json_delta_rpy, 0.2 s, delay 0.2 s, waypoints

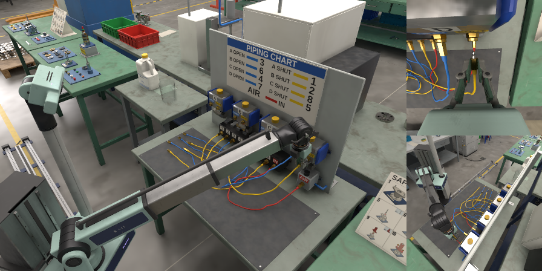R 828 574 228, 14 22 -96, 85 -53 0, 14. Base. Camera 750 -449 1125, -27 75 -61, 95 31 -4

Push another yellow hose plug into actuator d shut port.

{"arm": {"position": {"x": 5.6, "y": 9.0, "z": 0.8}, "rotation": {"roll": 0.1, "pitch": -0.2, "yaw": 0.3}, "grip": 0.00}, "base": {"forward": 0.4, "left": 0.0, "turn_left": 0.0}}
